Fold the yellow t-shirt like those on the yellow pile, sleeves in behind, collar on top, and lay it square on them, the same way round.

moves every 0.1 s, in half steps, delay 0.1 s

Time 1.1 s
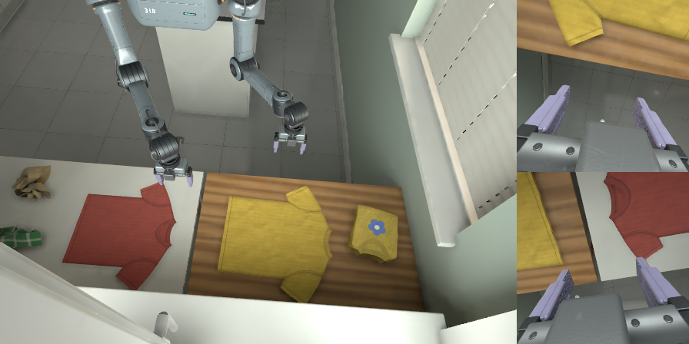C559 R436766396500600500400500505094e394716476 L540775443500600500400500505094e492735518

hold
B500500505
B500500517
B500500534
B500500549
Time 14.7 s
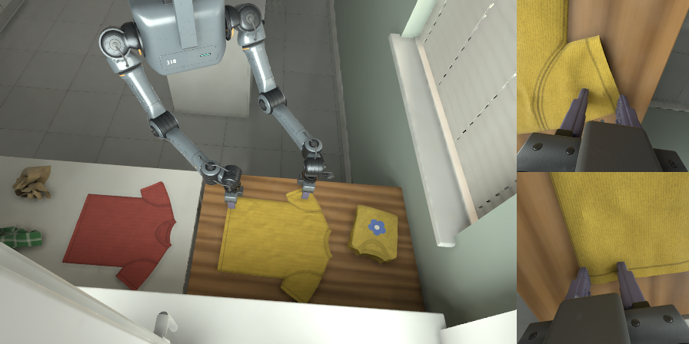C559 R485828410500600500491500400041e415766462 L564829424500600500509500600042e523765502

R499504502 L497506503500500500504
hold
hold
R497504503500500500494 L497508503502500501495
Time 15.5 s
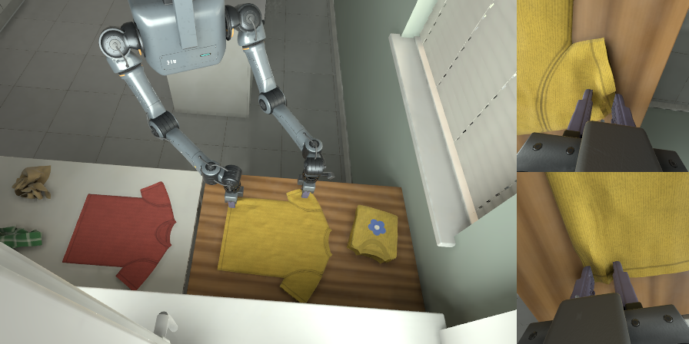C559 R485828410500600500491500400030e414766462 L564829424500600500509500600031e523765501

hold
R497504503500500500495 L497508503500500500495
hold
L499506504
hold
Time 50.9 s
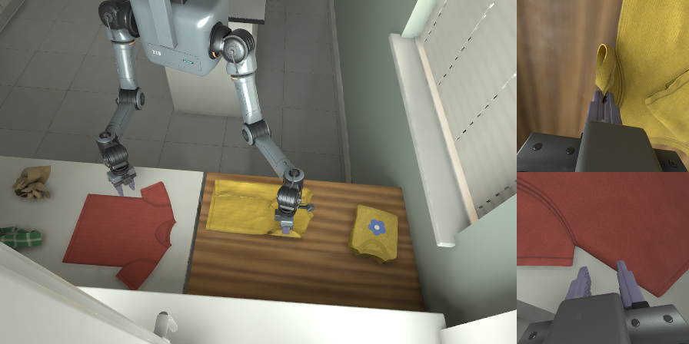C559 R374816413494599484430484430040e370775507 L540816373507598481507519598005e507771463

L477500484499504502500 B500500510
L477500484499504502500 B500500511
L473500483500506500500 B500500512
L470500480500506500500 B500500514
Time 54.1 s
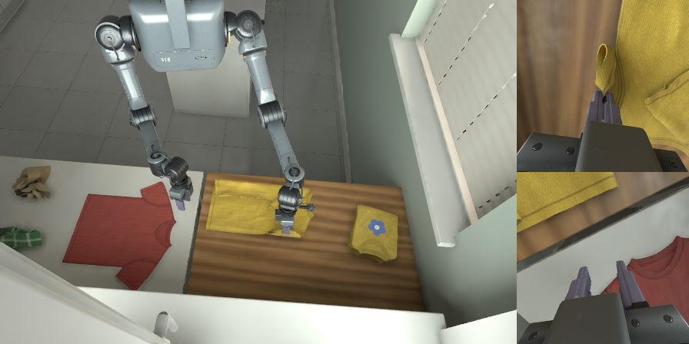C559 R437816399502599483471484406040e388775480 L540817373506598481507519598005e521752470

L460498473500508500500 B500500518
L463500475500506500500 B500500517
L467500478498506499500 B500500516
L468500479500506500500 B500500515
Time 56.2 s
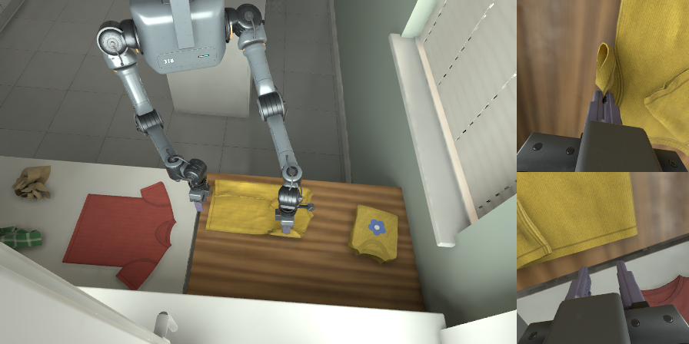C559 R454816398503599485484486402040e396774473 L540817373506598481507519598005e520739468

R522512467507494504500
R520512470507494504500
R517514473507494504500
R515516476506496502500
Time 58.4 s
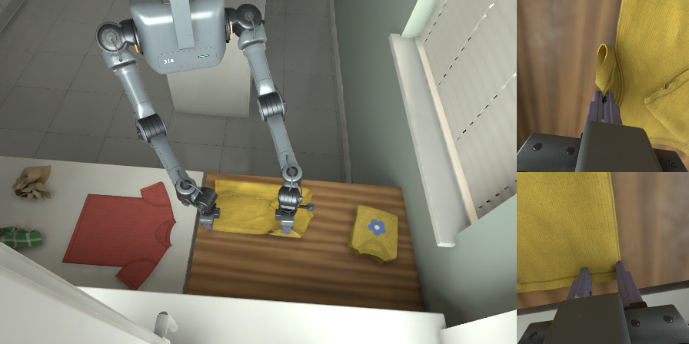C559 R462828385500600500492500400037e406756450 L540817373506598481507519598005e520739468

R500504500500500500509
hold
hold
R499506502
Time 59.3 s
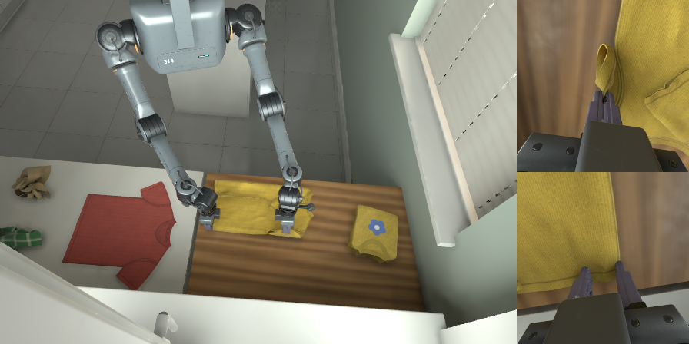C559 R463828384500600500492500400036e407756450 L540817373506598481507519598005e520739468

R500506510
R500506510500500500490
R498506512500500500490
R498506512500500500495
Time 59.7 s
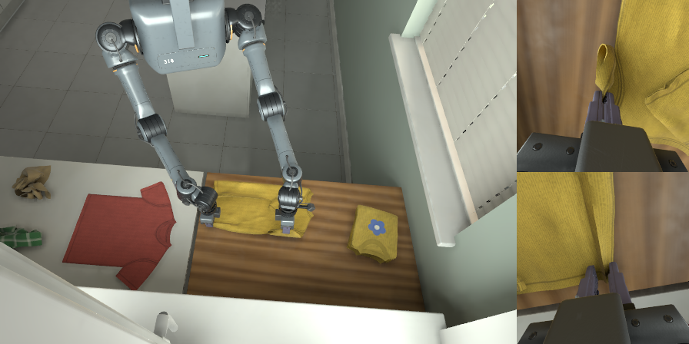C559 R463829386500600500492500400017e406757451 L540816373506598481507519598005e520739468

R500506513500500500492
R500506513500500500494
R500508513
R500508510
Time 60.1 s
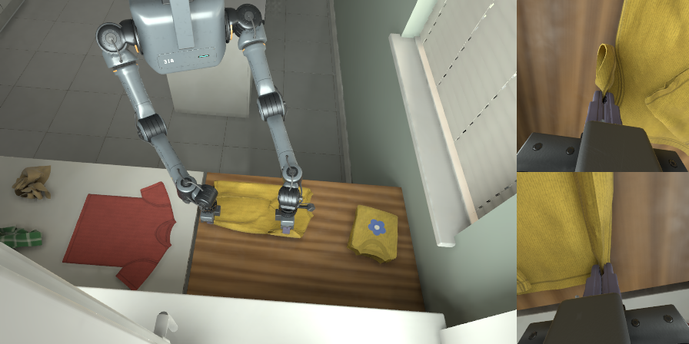C559 R463828387500600500492500400005e406759453 L540816373506598481507519598005e520739468

R500508510
hold
R499508507502500501490
hold
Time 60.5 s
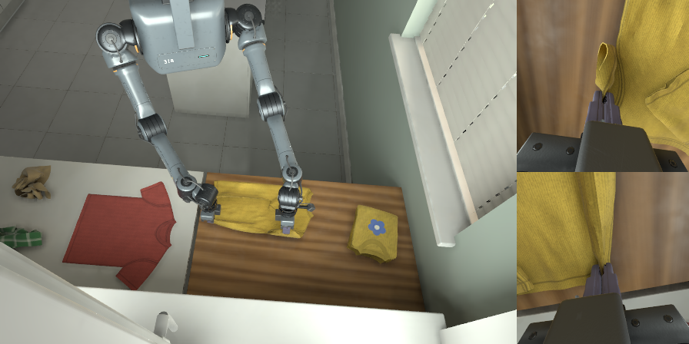C559 R463829388500600499492499400005e405760454 L540816373506598481507519598005e520739468

hold
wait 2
R499504504 L500496503
R499502504498500499500 L501492506
R499498504 L500488510498500499500
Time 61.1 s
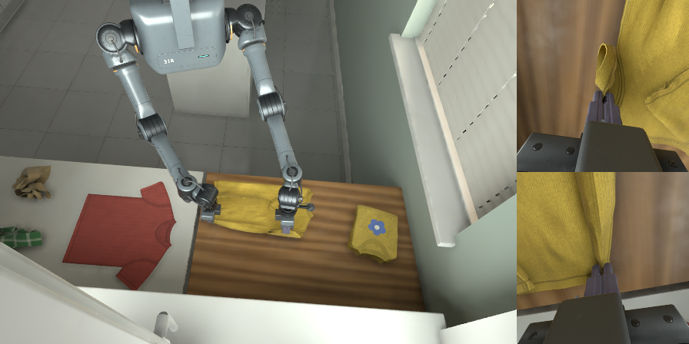C559 R463828388500600500492500400004e406760454 L540816373506598480507519598005e520740468

R499494504497502500500 L500484513497500500500
R500490503494502501500 L502478517
R500488500493500499500 L502476520497502500500
R500488500493500499500 L501478521496502499500
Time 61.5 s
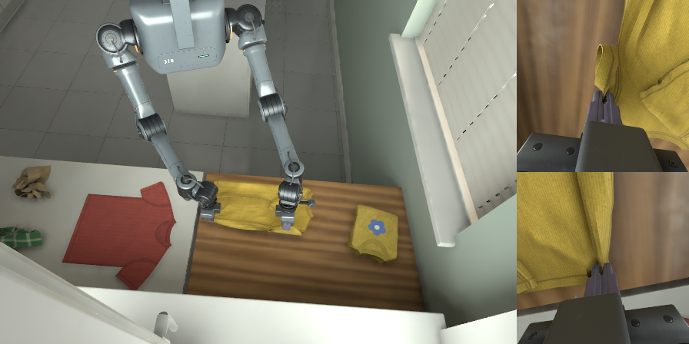C559 R463827389500600497491497400004e405761455 L541812376506598479507520598005e521746473

R499488502494500501500 L501482524
R502488501492500501500 L502484525498500499500
R502488501489500501500 L504484527498500499500
R499492504489500501500 L503486531497502500500
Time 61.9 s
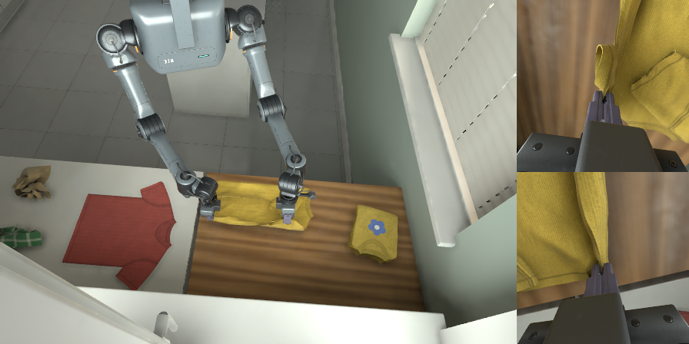C559 R463824389500600492491492401004e403764457 L541808381507597477508523597005e521753479

R499494507489500501500 L502490535496502499500
R501494506490500500500 L504492537
R501494506490502500500 L503496534498502499500
R501494506489500501500 L505500532
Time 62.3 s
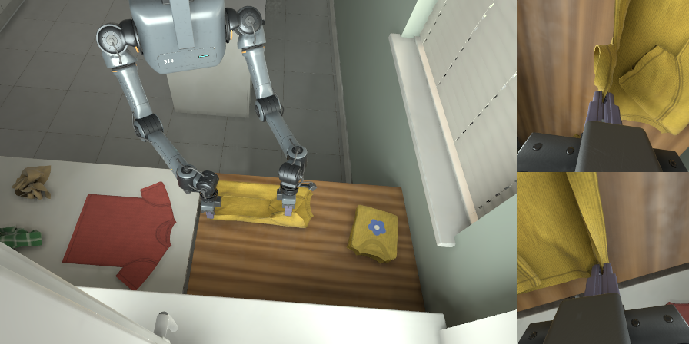C559 R463823391500599484491484402004e399766459 L542805388508596474509525596005e518760486

R499496507489500501500 L503504534498500499500
R500500510490500500500 L502510535
R500500510492500501500 L504514537
R501498508492500501500 L502514535497500500500
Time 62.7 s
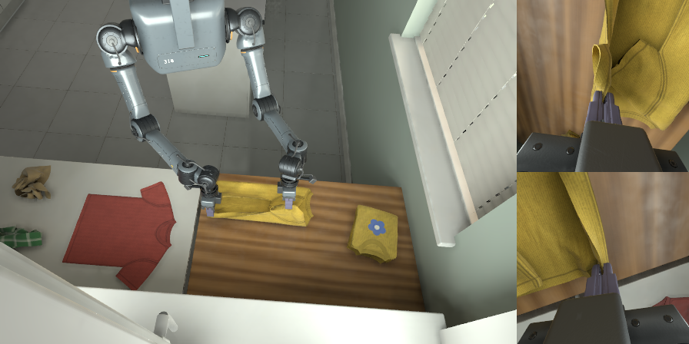C559 R463822392499597476491476403004e395768461 L542806396508596473510526596005e516766492

R501500506490500500500 L503514534
R501502508490500500500 L503518534
R501504508492500501500 L503520534
R502504507492500501500 L502524533499500502500
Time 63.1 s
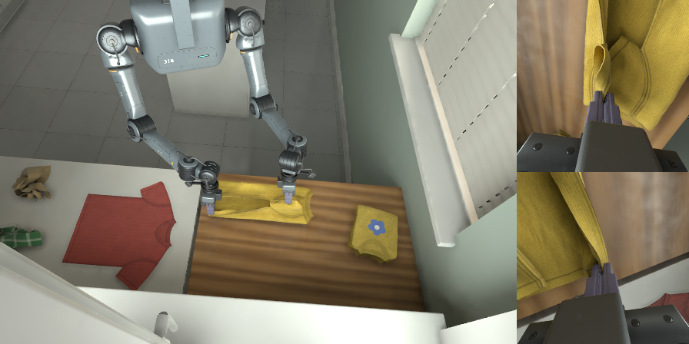C559 R463822394499595469491469405004e391769461 L543809404508596472510527596005e514770499

R502504507492500501500 L502526530497500500500
R501506506492500501500 L503526528
R501506506493500499500 L504526524499500502500
R500506503494500501500 L503526518
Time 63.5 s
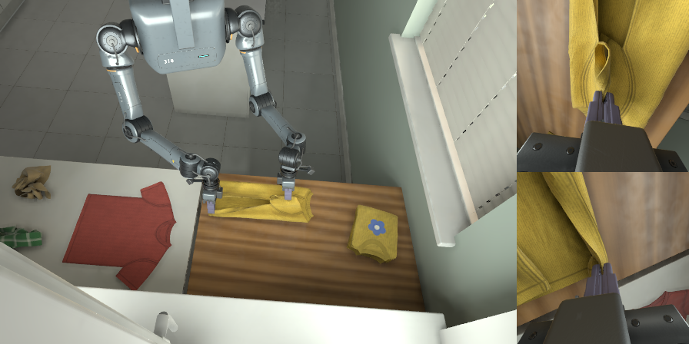C559 R463823396498593463492463407004e387769460 L543815410508595471510529595005e513774506

R500506503494500501500 L502524517
R502506504494500501500 L501522514
R499506504 L501520511499500502500
R499504502497500500500 L501516506
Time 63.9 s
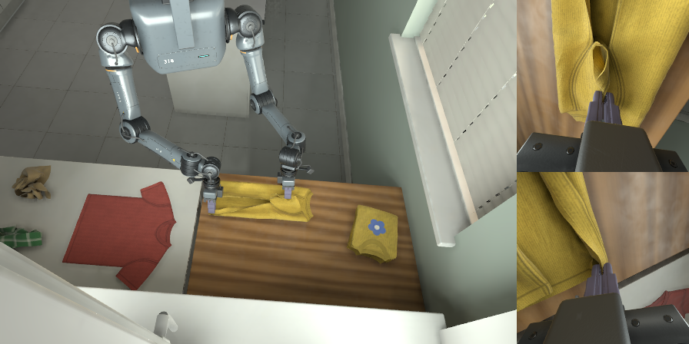C559 R464824397498591459492459409004e385769458 L544820414507595470509529595005e514775511

L500510503
R500502500
L502502501
hold
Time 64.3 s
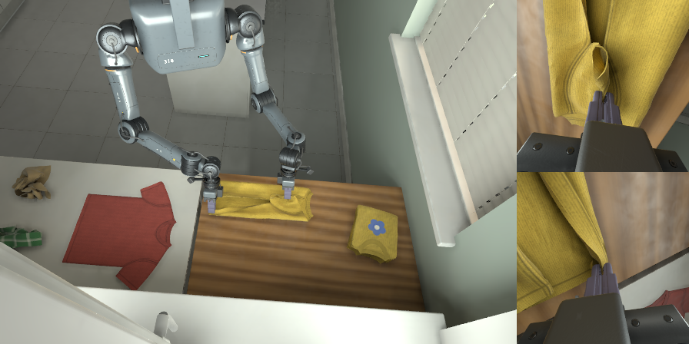C559 R463825397498591458492458410004e384769458 L544822415507595470509530595005e515776512

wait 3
R500500500500500500510
R500500503503500500503 L499500502504500501503
R502498504507500501509 L499500504509502502509
R502498504513500500500 L501500506512502502500
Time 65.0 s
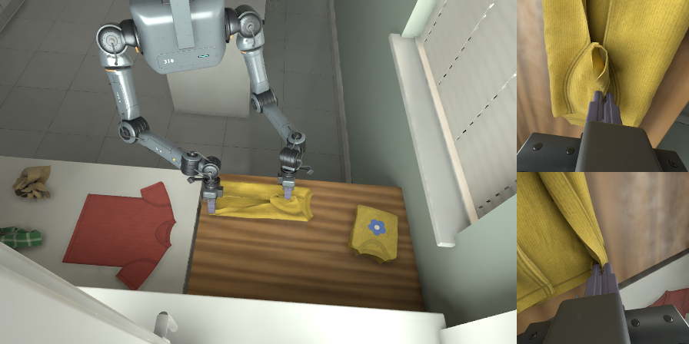C559 R464825397498591459492459409004e385769458 L544823415506595471509528595005e515775512

R501498506514500499517 L502502507513500503515
R501498508516500500500 L501500508516500503500
R499498507516500500510 L500502510516500503509
R501496506516500500500 L501500508516500503500
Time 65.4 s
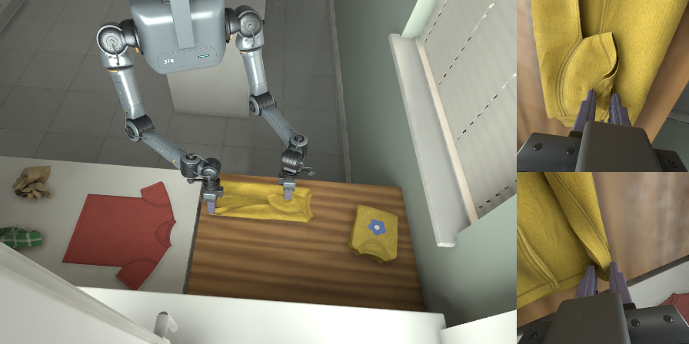C559 R464825399498595469492469405021e390771462 L544823417504598481510519598022e512774506

R501498508516500500504 L501500508516500503505
R502498507514500499500 L501500506513500503500
R501498506510502500500 L501502506509500502500
R500500503504500501500 L499500502504500501500
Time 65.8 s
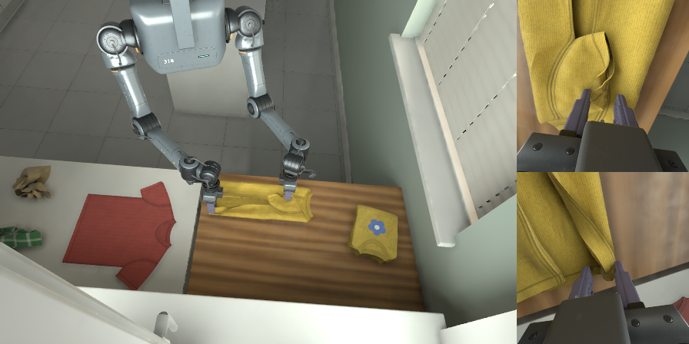C559 R464824400499598480491480402034e396771466 L544823419502600491509508599036e511772500

hold
hold
L500500500
hold
R498500499500496500500 L502502501503500500500
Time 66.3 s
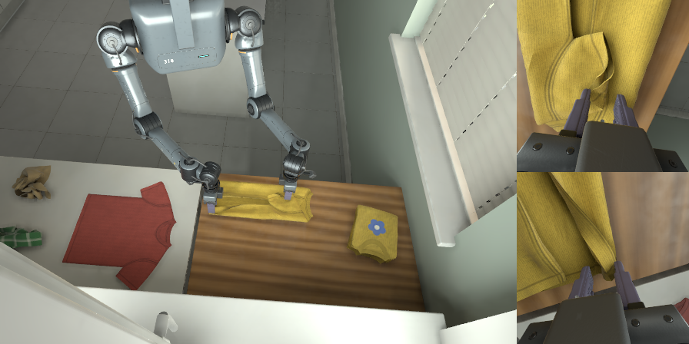C559 R464824400499598482491482402034e397771466 L544823419501600493509506599036e511771499

R497502497503490500500 L503504500
R497504495504484501500 L504504498504498501500
R498504496505480504500 L504504501506498502500
R496504499503474505500 L503502505506500502500
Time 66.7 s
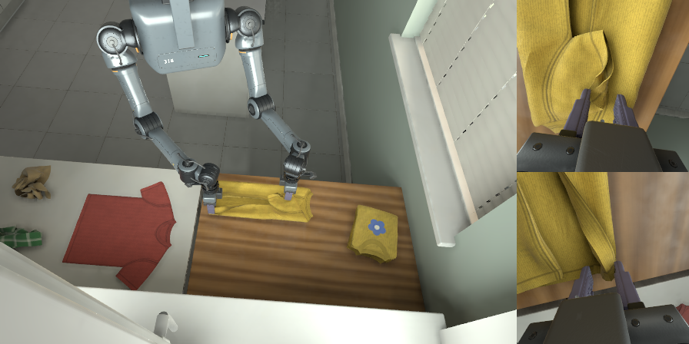C559 R463825400500599484501484401034e397770466 L545824419501600496508503600036e512770498

R495504503502470504500 L502502510
R494504511502470504500 L500504513503500500500
R494504516502468504500 L500502518
R498502519502468504500 L502500520
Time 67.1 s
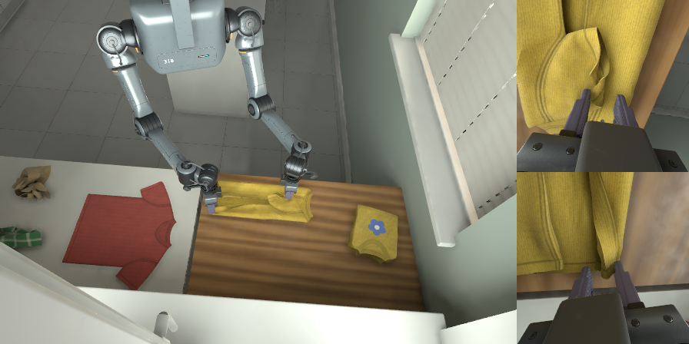C559 R462825401500599486523486404034e398770465 L545824421500600499508501600036e512770498

R498502522501468506500 L502500523
R497500523499472504500 L502502523502500501500
R497500523500476503500 L501502521
R498500524500478503500 L501502521
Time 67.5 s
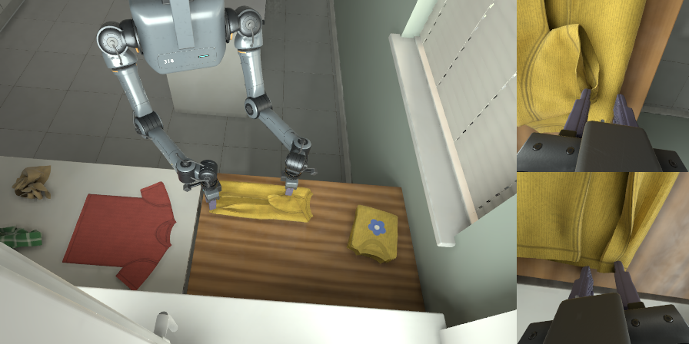C559 R462825406500599486545487411034e397771467 L546824426500600500508500600036e509772500

R500500526500480503500 L502500523
R501500527500484503500 L501500524
R501500527500484503500 L501500524
R498500524500484503500 L499500523
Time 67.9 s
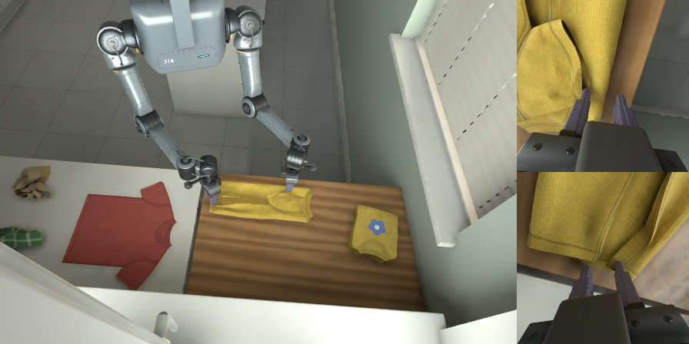C559 R462826411500599486557489419034e397773471 L546824431500600500508500600036e505774502

R495500522499486502500 L501500521
R493494518494490501500 L502494520498500499500
R487488515490496502500 L500486518497500497500
R486482514490498502500 L499480514497500497500
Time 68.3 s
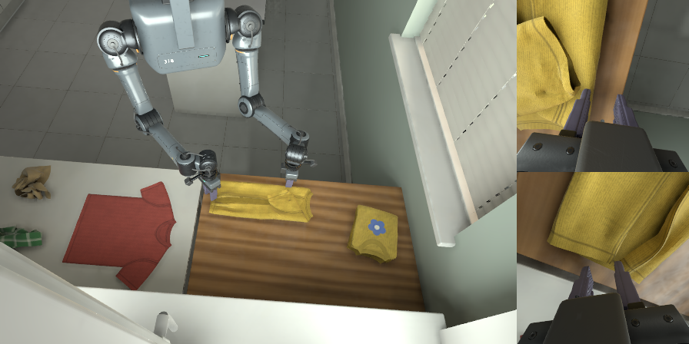C559 R460825416500599483565487425034e395775475 L546823436500600499508501600036e501775504

R484480510492498501500 L499480514
R486482507493498499500 L501482511498500499500
R489486504494500501500 L501488508
L499494504
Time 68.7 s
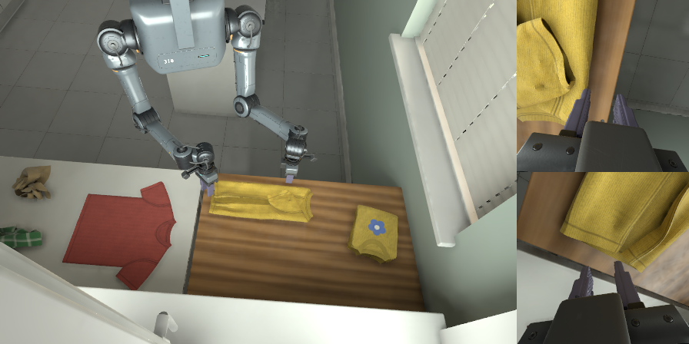C559 R457820418500597476566482427034e392777479 L546819438502600497509503600036e496775504

hold
hold
hold
L500498500
R500494500e501494498 L500494500e500496503
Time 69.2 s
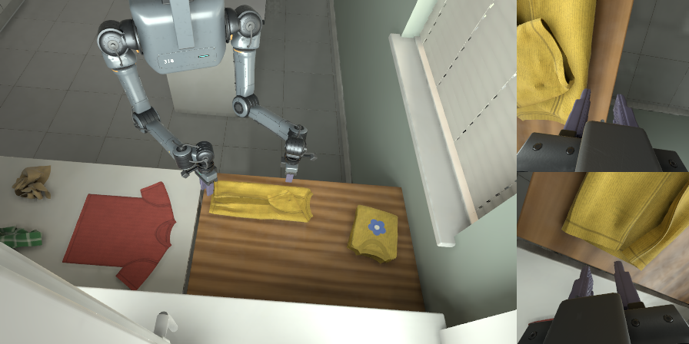C559 R457820418499597476565482426034e391777479 L546819439502600497509503600036e495775504

R500482500e501482498 L500484500e502486504
R500472500e501470498 L500472500e502472504
R500462500e500462500 L501462498e500462500
R501452498e503460503 L501452498e497458497
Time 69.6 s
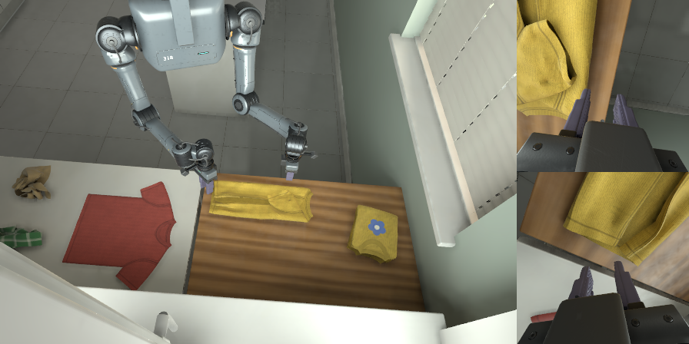C559 R457815418499597476566482427034e392774479 L546814439502600497509503600036e495772505

R500448500e508458506 L500446500e492456494
R500450500e506458505 L500450500e494456495
R500456500e502458501 L500458500e498458499
R500460500e500460500 L500462500e500460500
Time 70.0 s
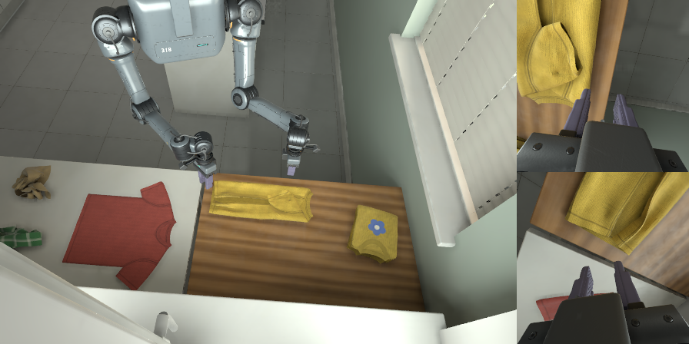C559 R457804418499597476565482426034e393765481 L546803439502600497508503600036e494763504

R500464500e498460499 L500462500e502460501
R500462500e498460499 L500462500e499460502
R498462499e498460499 L500462500e500460503
R500460500e498460499 L499462502e499460502
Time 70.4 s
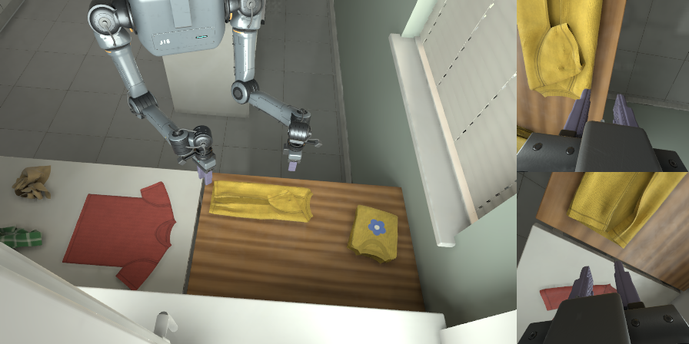C559 R457796418499597476565482426034e393756480 L546794439502600497508503600036e495754504

R500460500e498460499 L499460502e500460500
R499460502e498460499 L500460500e500460500
R499460502e500458500 L500460500e500460500
R500460500e501458498 L500460500e500458500
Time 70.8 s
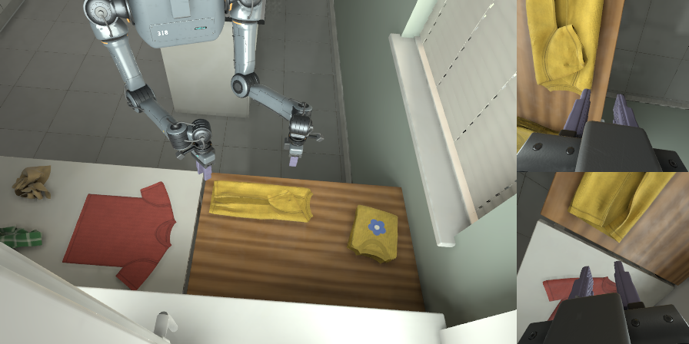C559 R457787418499597476565482426034e393747480 L546785439502600497509503600036e494745504

R501460498e500458497 L500460500e500460500
R500460500e498460499 L501460498e502460501
R500462500e497460497 L500462500e503460503
R500470500e492458491 L500470500e505462507
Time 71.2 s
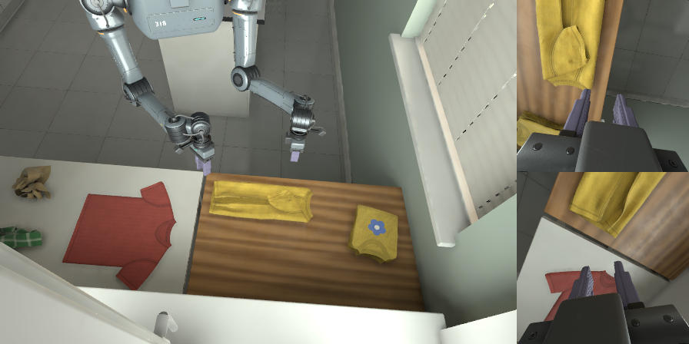C559 R457778418499597476565482426034e393738480 L546777439502600497509503600036e495736504

R500482500e492470491 L500482500e505474507
hold
hold
R500498500
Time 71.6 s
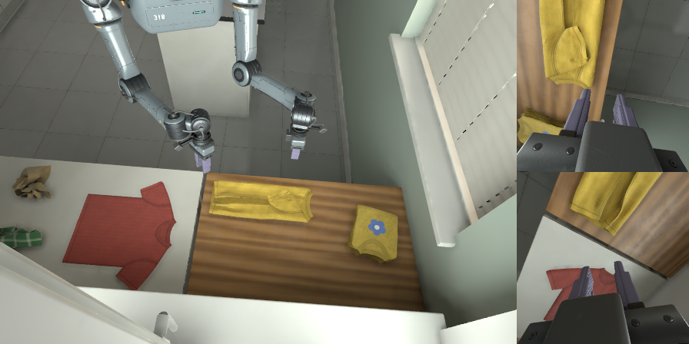C559 R457775418499597476565482426034e391732479 L546774439502600497509503600036e496730505

hold
hold
B500500499
B500500493
B500500483
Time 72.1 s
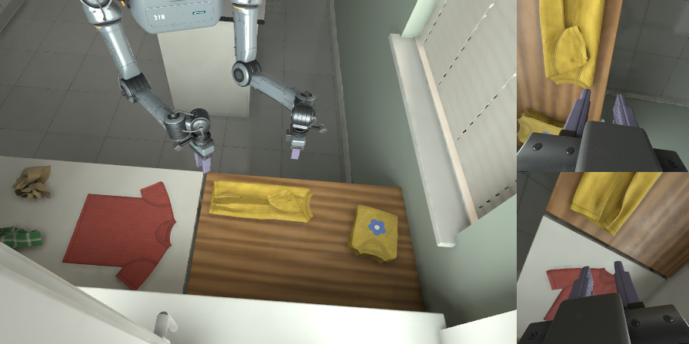C559 R457775418499597476565482426034e392732479 L546773439502600497509503600036e496730505

B500500471
B500500459
B500500449
B500500441
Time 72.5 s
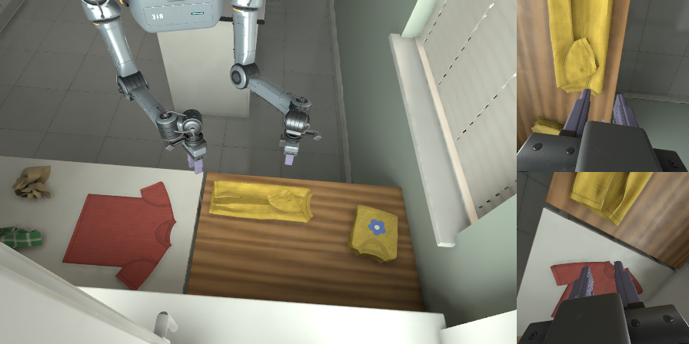C559 R448775416497597476559482421034e388732483 L538773430502600497517503599036e493730500

B500500434
B500500429
B500500425
B500500423
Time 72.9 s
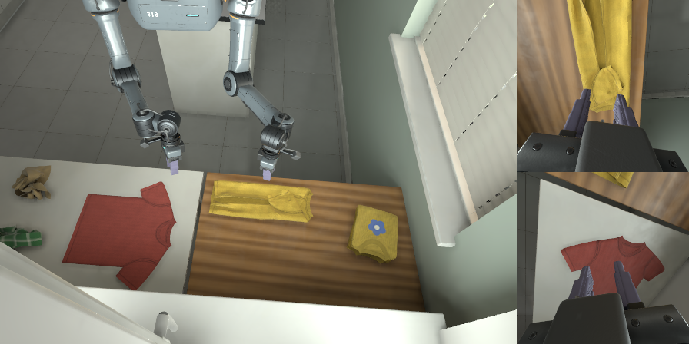C559 R425775415493597477542482411034e379732492 L516773411501600497536503593036e486730488

B500500423
B500500426
B500500430
B500500435
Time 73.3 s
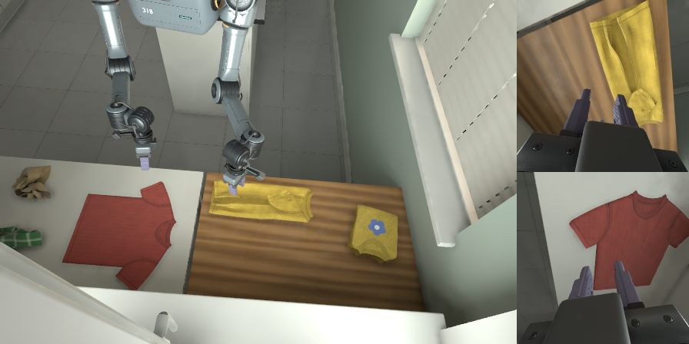C559 R399775420488597480521482404034e372732506 L486773394500600497557503582036e475730477

B500500442
B500500451
B500500461
B500500472
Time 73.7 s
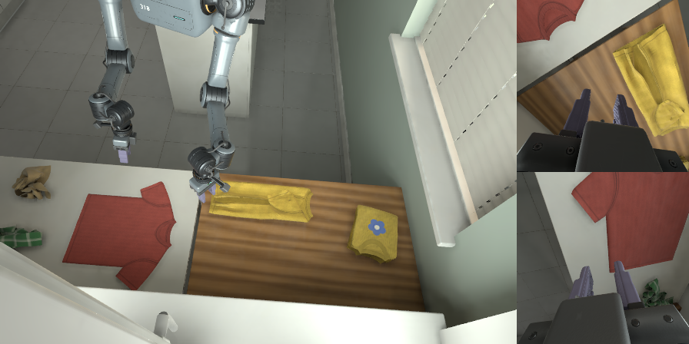C559 R379775428484597482503482402034e369732517 L461773387500600497570503571036e465730470

B500500483
hold
hold
hold
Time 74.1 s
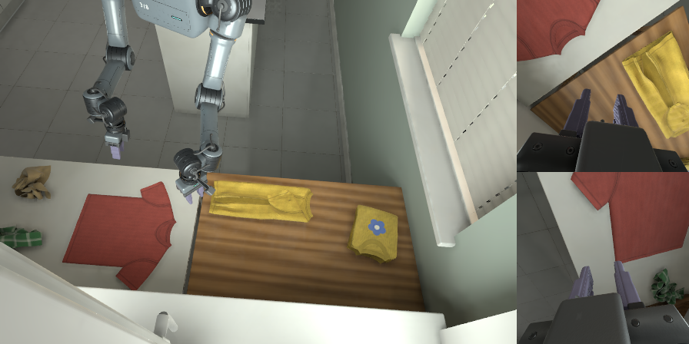C559 R373775431483597483497482402034e368732521 L453773385499600497574503567036e461730468

hold
hold
L502504501500496500500
L504508501500490500500
